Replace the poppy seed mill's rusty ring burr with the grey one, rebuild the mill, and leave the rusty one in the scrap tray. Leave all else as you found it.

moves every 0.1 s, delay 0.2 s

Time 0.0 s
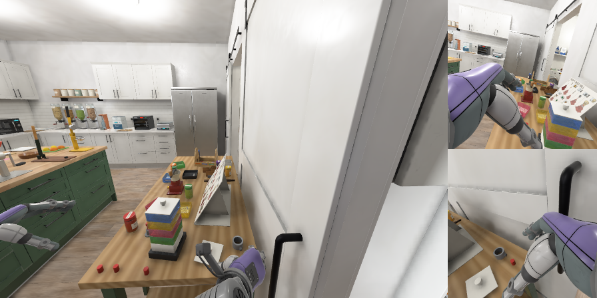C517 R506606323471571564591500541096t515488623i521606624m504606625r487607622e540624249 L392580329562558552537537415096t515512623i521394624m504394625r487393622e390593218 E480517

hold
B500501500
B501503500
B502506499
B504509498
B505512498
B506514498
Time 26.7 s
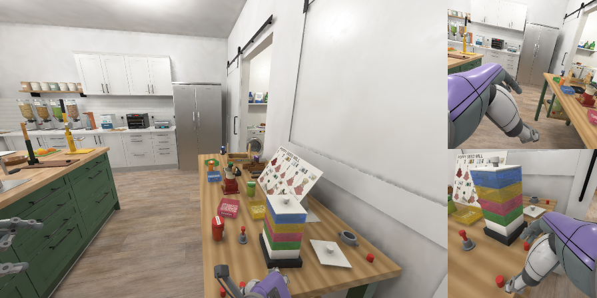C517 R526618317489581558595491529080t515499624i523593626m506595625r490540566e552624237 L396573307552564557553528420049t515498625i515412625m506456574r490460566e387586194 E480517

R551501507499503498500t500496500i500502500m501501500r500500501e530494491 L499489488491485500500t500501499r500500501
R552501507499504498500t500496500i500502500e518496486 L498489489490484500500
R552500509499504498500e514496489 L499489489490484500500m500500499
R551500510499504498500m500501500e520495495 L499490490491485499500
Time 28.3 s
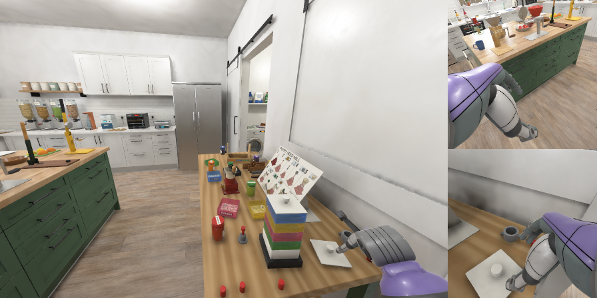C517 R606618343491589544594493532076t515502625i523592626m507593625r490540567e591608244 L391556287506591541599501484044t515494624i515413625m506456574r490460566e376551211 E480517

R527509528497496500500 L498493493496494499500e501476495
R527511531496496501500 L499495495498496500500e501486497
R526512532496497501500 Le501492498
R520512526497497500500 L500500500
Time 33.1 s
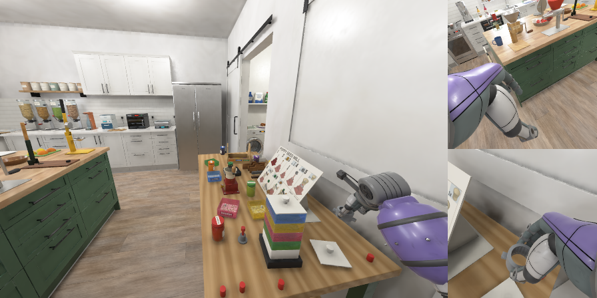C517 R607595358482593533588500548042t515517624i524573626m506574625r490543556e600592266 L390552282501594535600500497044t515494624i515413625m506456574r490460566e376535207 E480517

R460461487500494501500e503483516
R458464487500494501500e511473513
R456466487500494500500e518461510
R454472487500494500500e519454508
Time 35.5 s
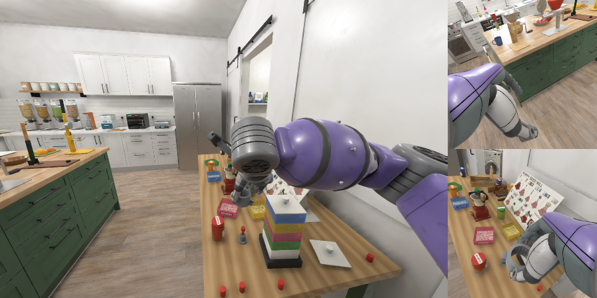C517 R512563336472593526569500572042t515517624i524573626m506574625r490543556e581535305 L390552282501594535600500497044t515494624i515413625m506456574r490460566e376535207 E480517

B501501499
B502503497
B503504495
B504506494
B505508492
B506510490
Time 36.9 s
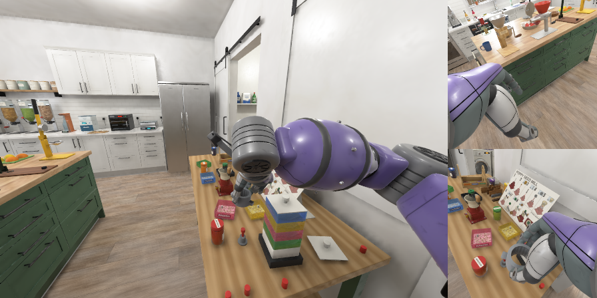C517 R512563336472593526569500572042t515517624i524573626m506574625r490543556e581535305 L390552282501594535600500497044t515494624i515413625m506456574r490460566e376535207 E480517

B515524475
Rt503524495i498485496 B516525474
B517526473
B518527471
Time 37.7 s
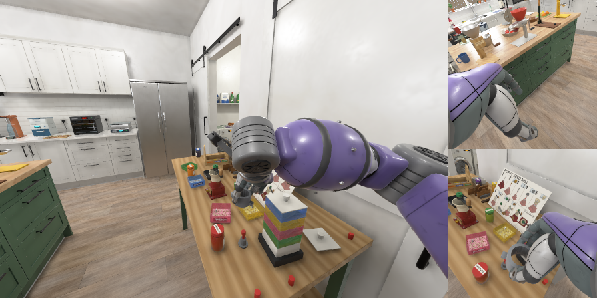C517 R512563336472592526569500572042t516517624i524573625m506574625r490543556e581535305 L390552282501594535600500497044t515494624i515413625m506456574r490460566e377536205 E480517

B522533465
B523534464
B524535463
B524536461
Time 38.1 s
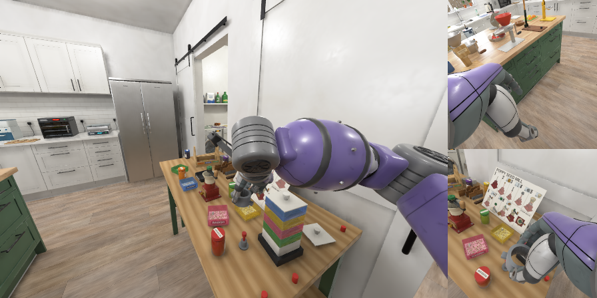C517 R512563336472592526569500572042t516517624i524573625m506574625r490543556e580535305 L390552282501594535600500497044t515494624i515413625m506456574r490460566e376536207 E480517

B524536461
B525537460
B525537460
B526538459
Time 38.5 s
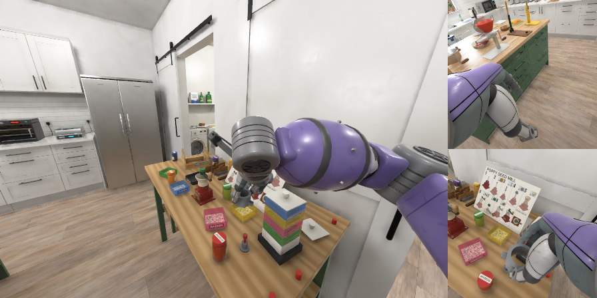C517 R512563336472593526569500572042t516517624i524573625m506574625r490543556e582535305 L390552282501594535600500497044t515494624i515413625m506456574r490460566e378536205 E480517

B526539459
B527540458
B527540458
B528541456
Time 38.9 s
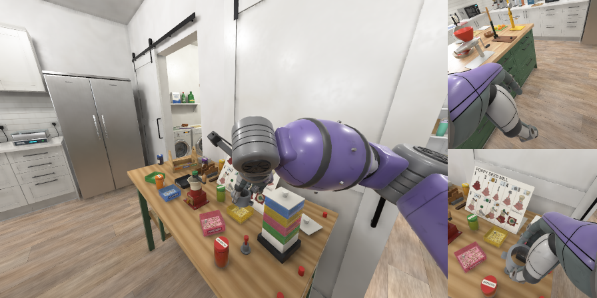C517 R512563336472593526569500572042t516517624i524573625m506574625r490543556e581535305 L390552282501594535600500497044t515494624i515413625m506456574r490460566e376535207 E480517

B528540456
B528540456
B527541457
B527541457
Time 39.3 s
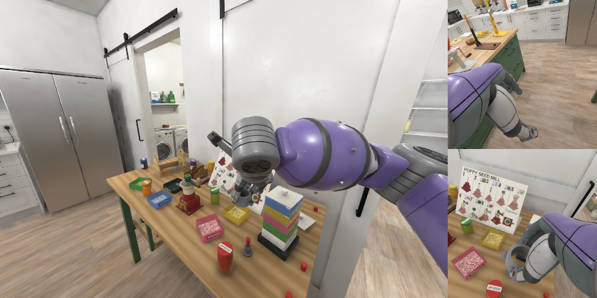C517 R512563336472593526569500572042t516517624i524573625m506574625r490543556e582535305 L390552282501594535600500497044t515494624i515413625m506456574r490460566e379536205 E480517

B527540457
B528540456
B527540457
B527541457
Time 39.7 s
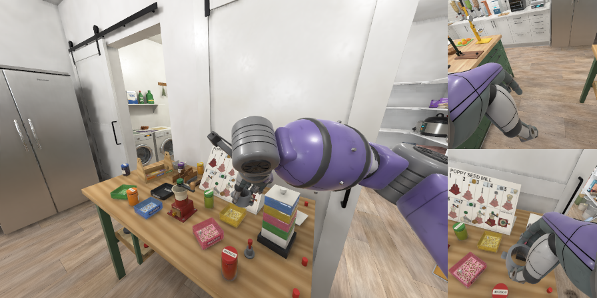C517 R512563336472593526569500572042t516517624i524573625m506574625r490543556e582535306 L390552282501594535600500497044t515494624i515413625m506456574r490460566e378536205 E480517

B527540457
R499499499500500499500 B526539459
Rt501525495 B526538459
B527539458
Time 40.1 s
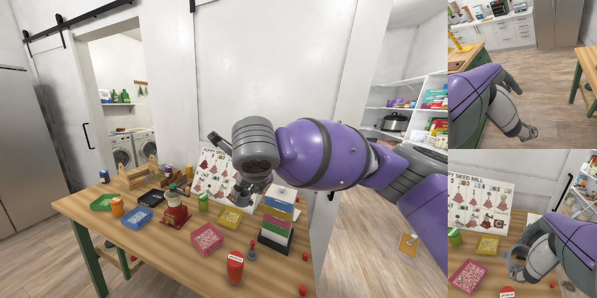C517 R512563336473593526569500572042t516517624i524573625m506574625r490543556e582535306 L390552282501594535600500497044t515494624i515413625m506456574r490460566e379536205 E480517

B526538459
R499500501 B524537461
B524536461
B524535463
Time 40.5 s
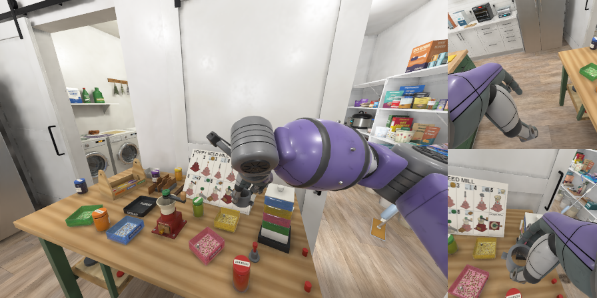C517 R512563336473593526569500572042t514517625i524572625m506574625r490543556e581535305 L390552282501594535600500497044t515494624i515413625m506456574r490460566e376535207 E480517

B523534463
B523534463
Rt504525494 B522533465
B522533466
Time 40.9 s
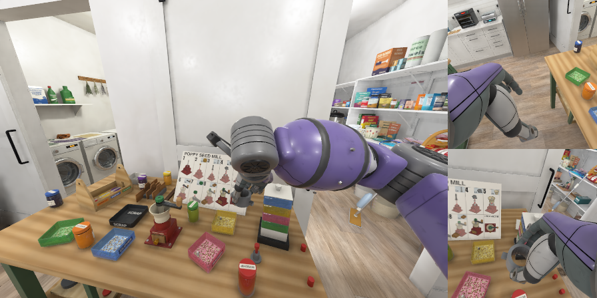C517 R512564336473593526569500572042t514517625i524572625m506574625r490543556e581535305 L390552282501594535600500497044t515494624i515413625m506456574r490460566e376535207 E480517

B521531467
B519529469
B519529469
B518527471
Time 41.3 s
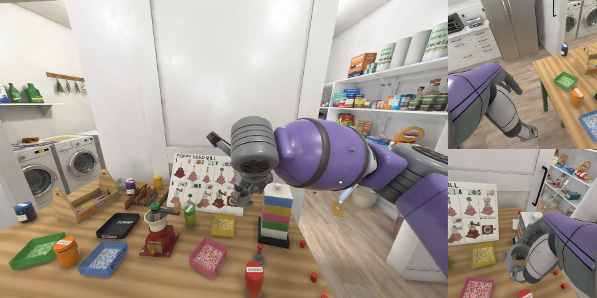C517 R512564336473593526569500572042t516517624i524573625m506574625r490543556e581535305 L390552282501594535600500497044t515494624i515413625m506456574r490460566e378535205 E480517

B517526472
B516525474
B515523476
B514522477
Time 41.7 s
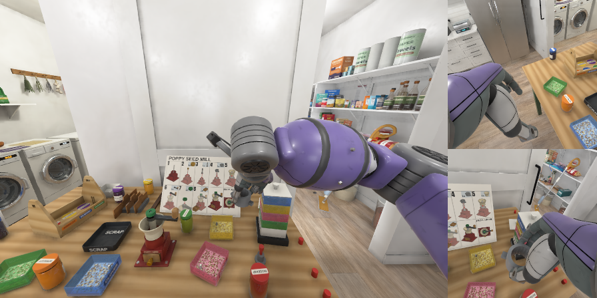C517 R512564336473593526569500572042t516517624i524573625m506574625r490543556e581535305 L390552282501594535600500497044t515494624i515413625m506456574r490460566e378535205 E480517

B513520478
B513519480
B512518482
B510516483
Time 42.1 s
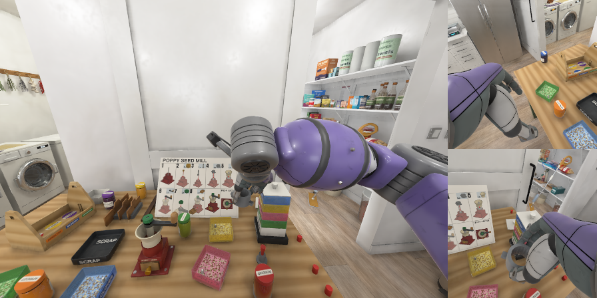C517 R512564336473593526569500572042t516517624i524573625m506574625r490543556e581535305 L390552282501594535600500497044t515494624i515413625m506456574r490460566e377535206 E480517

B509515484
B508513486
B507511488
B506509490
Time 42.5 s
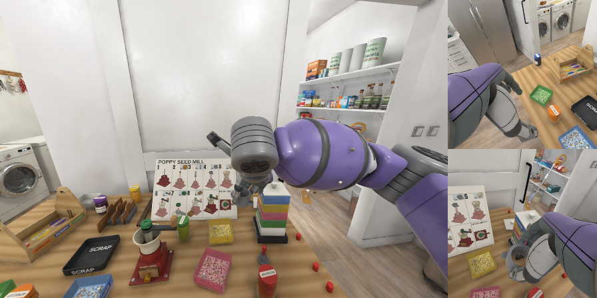C517 R512564336473593526569500572042t516517624i524573625m506574625r490543556e581535305 L390552282501594535600500497044t515494624i515413625m506456574r490460566e377536206 E480517

Rt502524495i497485497 B505508492
B504506494
B503505496
B502503497
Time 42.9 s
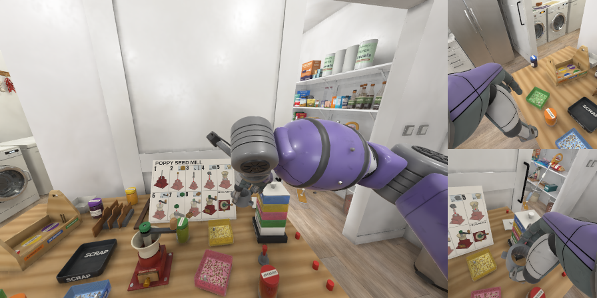C517 R512564336473593526569500572042t516517625i523573626m506574625r490543556e580535305 L390552282501594535600500497044t515494624i515413625m506456574r490460566e376536207 E480517

hold
hold
hold
E508507
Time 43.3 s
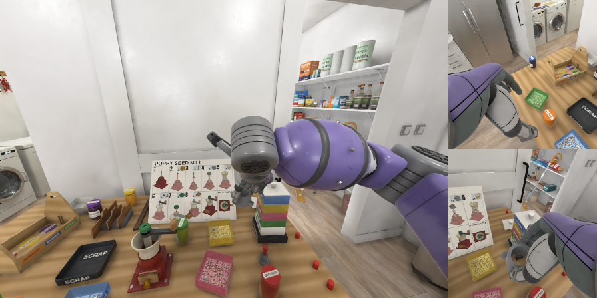C517 R512564336473593526569500572042t516517625i523573626m506574625r490543556e580535305 L390552282501594535600500497044t515494624i515413625m506456574r490460566e376536207 E480517

E532527
Rt501525494 E565554
E596580
E614595
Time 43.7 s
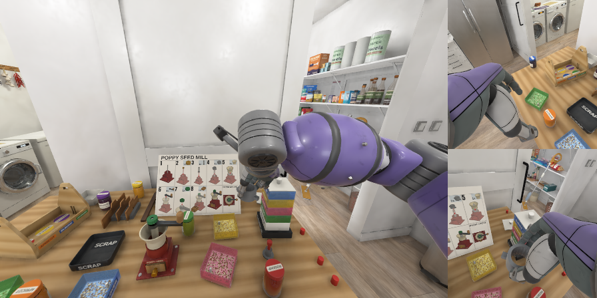C522 R523561333476593529576500565042t515517625i523573626m506574625r490543556e588532295 L397550293505594535599500486044t515494624i515413625m506456574r490460566e375533220 E486522

E613595
E593578
E559550
hold
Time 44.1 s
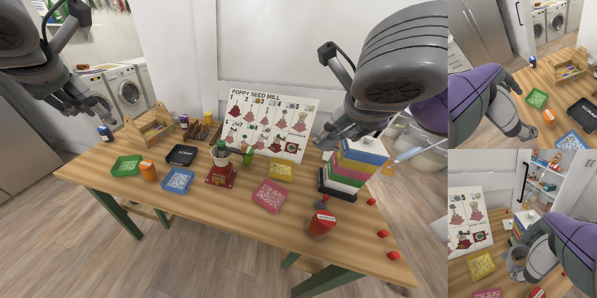C542 R565552315489593536596500529042t514517624i523573626m506574625r490543556e610523254 L433541329518594530585500448044t515494624i515413625m506456574r490460566e383524270 E510542

hold
hold
hold
hold
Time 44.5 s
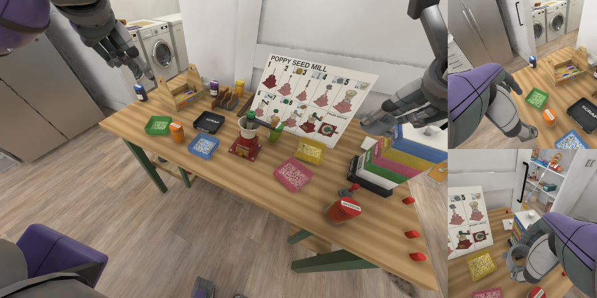C549 R578549305495593537599500514042t514517624i523573626m506574625r490543556e613520239 L449538339523594527577500436044t515494624i515413625m506456574r490460566e391521288 E518549

hold
R496504501500499500500e499497501
R490509502500498500500e498494503
R481517504500496500500e495491508
R474525506500493500500e490488513
R468530508500491500500e489494518
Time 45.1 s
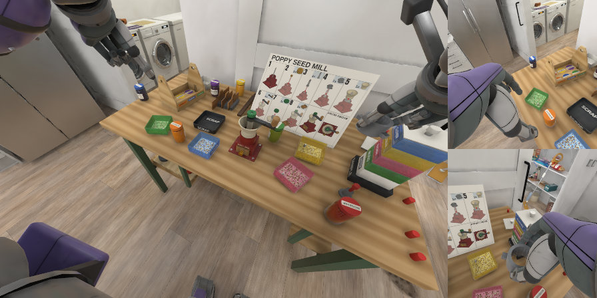C549 R575552306494593537599500516042t514517624i523573626m506574625r490543556e612518240 L449538339523594527577500436044t515494624i515413625m506456574r490460566e392521288 E518549

R465533508500489500500e487504523
R464535508500488500500e487513525
R464536508500486500500e486515524
R464535508500484500500
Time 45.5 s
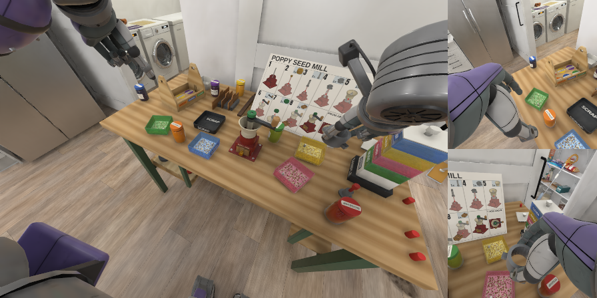C549 R563564309490593536596499528042t514517624i523573626m506574625r490543556e608518247 L449538339523594527577500436044t515494624i515413625m506456574r490460566e392521288 E518549

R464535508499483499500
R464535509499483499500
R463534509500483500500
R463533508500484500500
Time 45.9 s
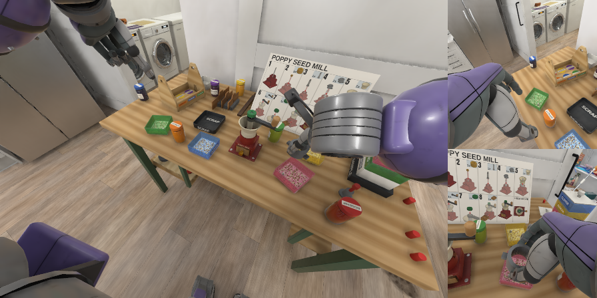C549 R547579312483593532587499549042t514517624i523573626m506574625r490543556e602525257 L449538339523594527577500436044t515494624i515413625m506456574r490460566e392521288 E518549

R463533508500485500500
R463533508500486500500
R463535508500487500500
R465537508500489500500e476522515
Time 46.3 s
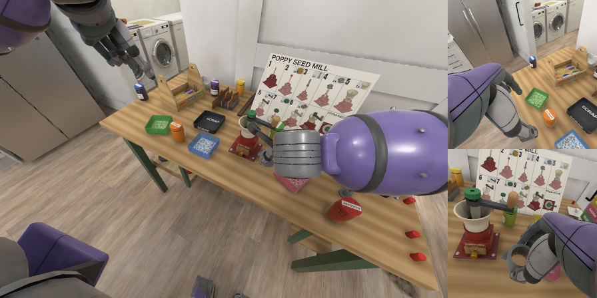C549 R531594316477594527573499568042t514517624i523573626m506574625r490543556e594534265 L449538339522594527577500436044t515494624i515413625m506456574r490460566e392521288 E518549

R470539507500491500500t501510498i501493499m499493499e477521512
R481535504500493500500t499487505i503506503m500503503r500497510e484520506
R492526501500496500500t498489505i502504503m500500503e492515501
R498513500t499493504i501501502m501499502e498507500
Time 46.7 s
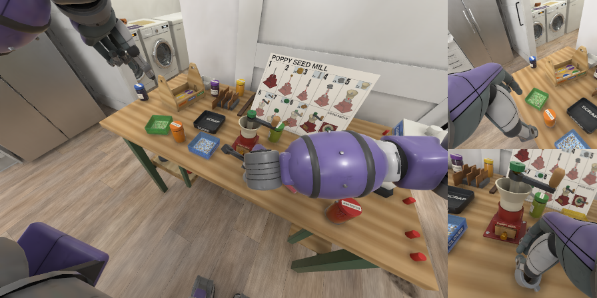C549 R515612320473594522560499580003t517542619i522557623m506562622r490543556e582546272 L449538339523594527577500436044t515494624i515413625m506456574r490460566e392521288 E518549

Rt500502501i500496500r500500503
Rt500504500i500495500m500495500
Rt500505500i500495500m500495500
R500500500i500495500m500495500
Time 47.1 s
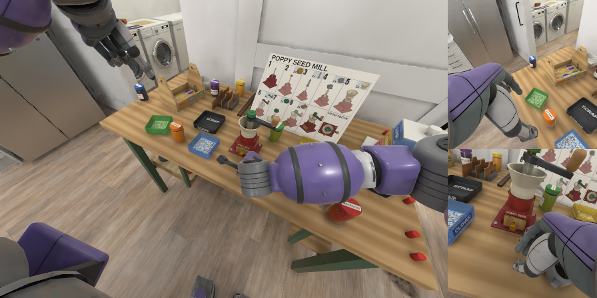C549 R514617320472594521558499582014t515532624i523560625m507562625r490540566e581548273 L449538339523594527577500436044t515494624i515413625m506456574r490460566e392521288 E518549

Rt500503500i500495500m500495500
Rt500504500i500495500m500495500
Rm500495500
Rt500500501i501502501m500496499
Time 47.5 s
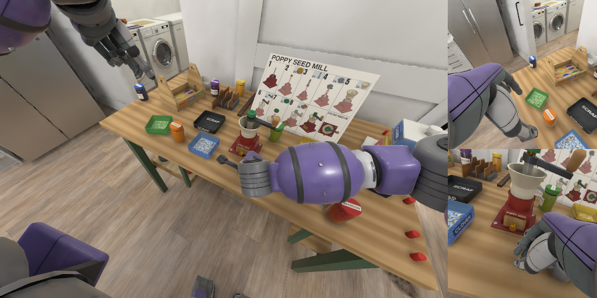C549 R514617320472594521558499582002t515537624i524553626m507555625r490540566e581548272 L449538339523594527577500436044t515494624i515413625m506456574r490460566e392521288 E518549

Rt499486503i501519504m499490490
Rt499468503i499533503m498486471
Rt501462500i493544498m499492458
Rt501464496i492535495m501501463
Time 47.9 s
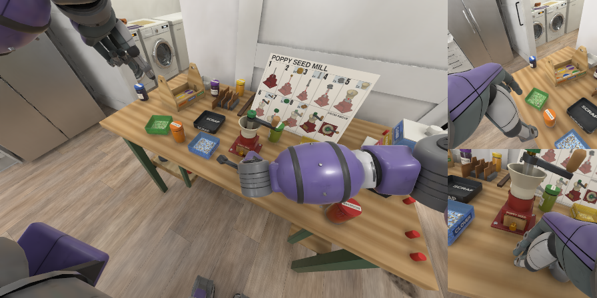C549 R514617320472594521558499582002t515536626i525557627m507549622r490540566e581548272 L449538339523594527577500436044t515494624i515413625m506456574r490460566e392521288 E518549

Rt500476495
Ri496512497
Rm500501498
Ri499505498
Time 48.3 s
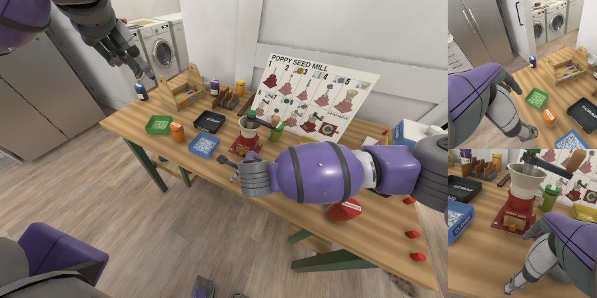C549 R514617320473594521558499582062t515493624i517598626m506542577r490540566e581548272 L449538339523594527577500436044t515494624i515413625m506456574r490460566e392521288 E518549

hold
hold
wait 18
R500494500t500508502i499492502
R500487500500499499500t500510502i499489502
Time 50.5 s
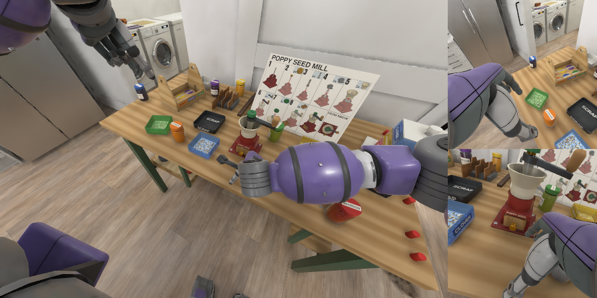C549 R514617320473594521558499582072t515488623i515606623m506543575r490540566e581548272 L449538339523594527577500436044t515494624i515413625m506456574r490460566e392521288 E518549

R502483499500496496500t500509501i500490501
R504484498499492492500t500505500i500494500
R507488498499490488500t500504500i500497500
R509493497500488486500i500496501m500500499e499480503
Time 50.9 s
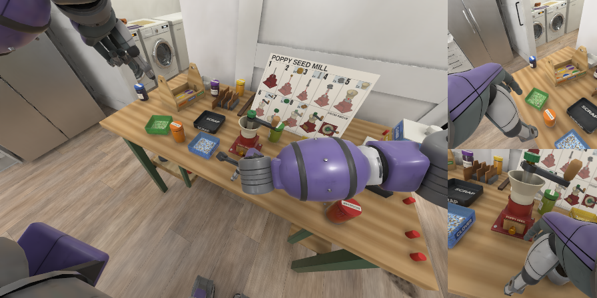C549 R514611319476595520554496584056t515498625i515594625m506543575r490540566e582543273 L449538339523594527577500436044t515494624i515413625m506456574r490460566e392521288 E518549

R509496496500487485500t501511501i501488501m500500497r500500498e498480503
R508497497499487486500t500501500i501500500m501500500r500499500e497484503
R507498497499487486500i500504499m500500501r500500501e497486503
R507499497499488486500r500500501e495487503
